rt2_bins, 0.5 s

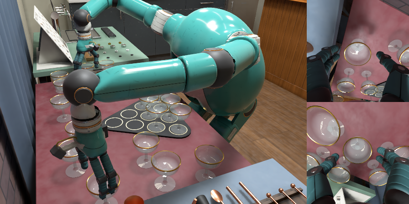R 453 -344 839, 0 1 -100, 91 42 1, 92, tips 0 -55 145, 12 53 146, -12 53 147. L 681 324 841, 0 0 -100, 12 -99 0, 91, tips 0 55 145, 12 -54 146, -12 -53 147. Base. Camera 803 760 1290, -48 -73 -49, -84 54 1

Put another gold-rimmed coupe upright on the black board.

0 128 127 110 128 128 128 69 128 128 128 128 128 128 128 128 128 128 128 128 128 128 128 69 128 128 128 128 128 128 128 128 128 128 128 128
